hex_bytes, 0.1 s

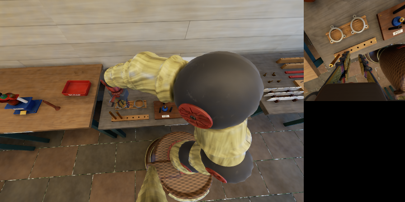R -176 639 310, 1 100 1, 96 -1 -28, 26. Base. Camera 872, 0 88 47, 100 0 0

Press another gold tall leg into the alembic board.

77471F82C800800800CCA800800800
